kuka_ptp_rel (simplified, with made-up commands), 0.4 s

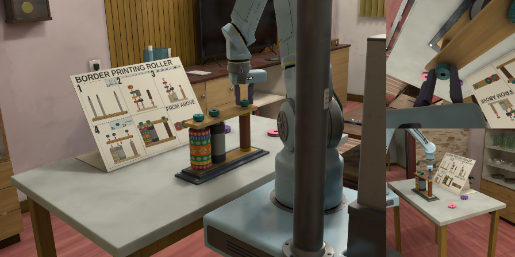R joints 36 16 12 124 -17 47 -2, 407 -170 177, 0 0 -100, 53 85 0, 27. Torso joints 498. Base. Camera -436 779 489, 71 -64 -30, -68 -73 -5

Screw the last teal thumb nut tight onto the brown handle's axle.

PTP_REL {A1 -8.45, A2 0.64, A3 -10.85, A4 -1.63, A5 4.18, A6 0.83, A7 41.73}
GRIP(18.8)
